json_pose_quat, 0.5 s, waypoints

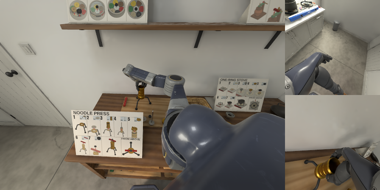R 558 -538 202, 0 0 -100, -4 -100 0, 47, tips 13 16 124, 25 77 125, 7 79 125, -10 43 55, -22 42 51. L 365 458 433, 61 -37 -70, -10 -91 40, 96, tips 15 12 123, 21 -106 124, 4 -106 125, -13 -107 122, -28 -104 102. Base. Head -47 40. Camera 91 -61 688, 52 -56 -64, -73 -69 0
{"right": {"position": [0.558, -0.538, 0.202], "rotation": [0.002, 1.000, -0.018, 0.000], "gripper": 0.047, "thumb": [0.013, 0.016, 0.124], "index": [0.025, 0.077, 0.125], "middle": [0.007, 0.079, 0.125], "ring": [-0.010, 0.043, 0.055], "little": [-0.022, 0.042, 0.051]}, "left": {"position": [0.365, 0.458, 0.433], "rotation": [0.209, 0.922, 0.019, 0.326], "gripper": 0.096, "thumb": [0.015, 0.012, 0.123], "index": [0.021, -0.106, 0.124], "middle": [0.004, -0.106, 0.125], "ring": [-0.013, -0.107, 0.122], "little": [-0.028, -0.104, 0.102]}, "base": [0.000, 0.000, 0.000], "head": [-0.814, 0.700]}

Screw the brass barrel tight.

{"right": {"position": [0.544, -0.533, 0.211], "rotation": [-0.001, 1.000, -0.028, -0.003], "gripper": 0.030, "thumb": [0.024, 0.060, 0.108], "index": [0.021, 0.054, 0.119], "middle": [0.006, 0.057, 0.118], "ring": [-0.010, 0.042, 0.056], "little": [-0.022, 0.041, 0.051]}, "left": {"position": [0.366, 0.457, 0.433]}, "head": [-0.813, 0.700]}
